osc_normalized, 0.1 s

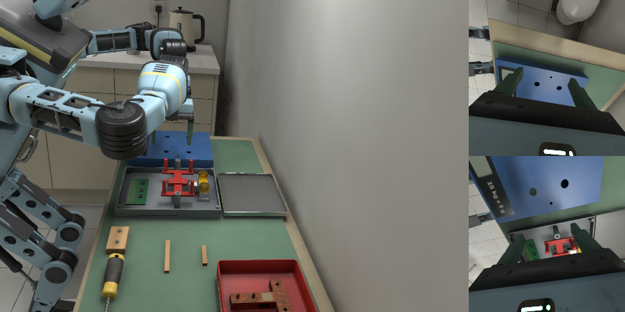R 468 -125 922, 0 1 -100, 100 0 0, 90. L 472 130 922, 1 -1 -100, 100 -1 1, 90. Base. Camera 459 -1178 1393, 17 88 -43, 99 -14 9

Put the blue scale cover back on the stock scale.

[0.000, 0.000, 0.000, 0.000, 0.000, 0.000, -0.64, 0.000, 0.000, 0.000, 0.000, 0.000, 0.000, -0.64, 0.000, -0.003, 0.000]
